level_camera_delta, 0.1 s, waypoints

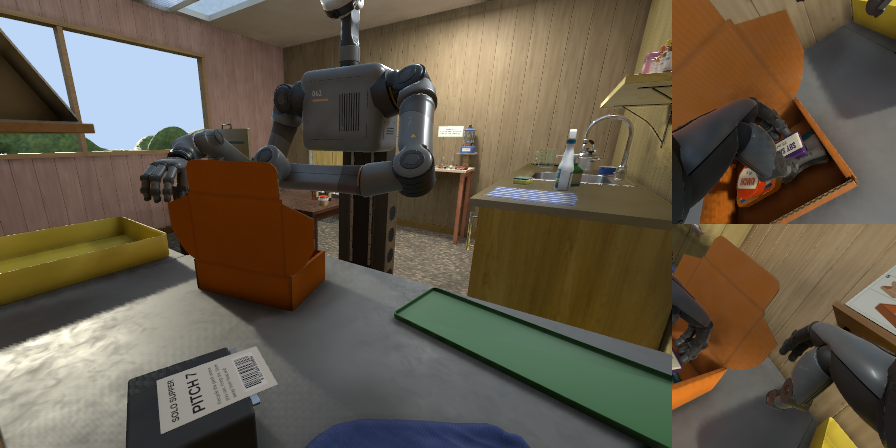R -390 148 711, 3 87 -50, 5 -50 -86, 60, tips 17 9 123, 27 85 124, 6 86 125, -16 85 121. L -228 256 697, -6 100 3, 39 0 92, 37, tips 17 -21 123, 26 -72 125, 6 -78 123, -16 -80 121. Base. Camera 339, 0 27 96, 100 -1 0

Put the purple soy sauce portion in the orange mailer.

R501500500500500501501t499500500i500500500m500500500r500501500 L499534496500497500485t502491498i499509498m500500500r500501500 B500500500
